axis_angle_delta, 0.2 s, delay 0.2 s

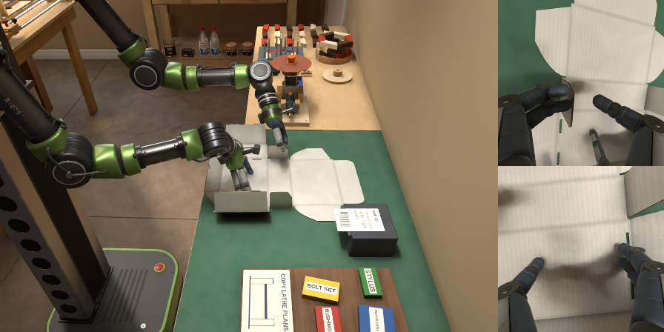R 569 2 20, 38 -3 -93, 2 -100 4, 110, tips 0 -64 145, 12 62 147, -12 64 146. L 672 122 67, 31 -17 -93, 4 -98 19, 29, tips 0 24 129, 12 -24 131, -12 -20 130. Base. Camera 641 -872 813, -6 77 -64, 100 6 -3

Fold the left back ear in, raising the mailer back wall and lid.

right position: -0.2 -0.2 -1.7; rotation: -0.96 0.28 0.04 2.6; gripper: 10.8; thumb: 0.0 0.2 0.1; index: 0.0 -0.1 0.0; middle: 0.0 -0.2 0.1
left position: 0.2 -3.7 -2.6; rotation: 1.00 0.03 0.06 1.0; gripper: 3.1; thumb: 0.0 0.0 0.0; index: 0.0 0.0 0.0; middle: 0.0 -0.3 0.1
base: 0.0 0.0 0.0
